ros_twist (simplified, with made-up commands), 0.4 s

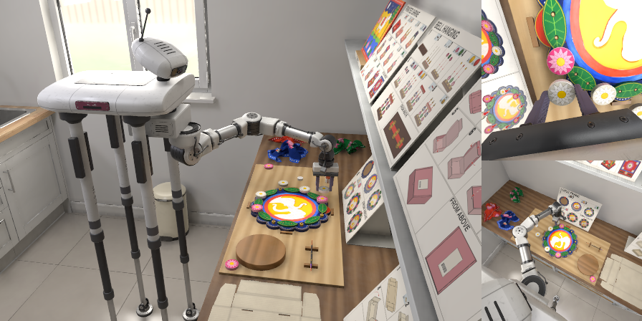R 821 196 72, 0 0 -100, -99 -10 0, 48. Base. Camera 774 -1497 1005, -18 89 -43, 98 19 -2

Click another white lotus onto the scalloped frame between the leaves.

twist: {linear: {x: -0.006, y: -0.214, z: 0.000}, angular: {x: 0.00, y: 0.00, z: -0.06}}
gripper: {position: 0.039}
cmd_vel: {linear: {x: 0.000, y: 0.000}, angular: {z: 0.000}}
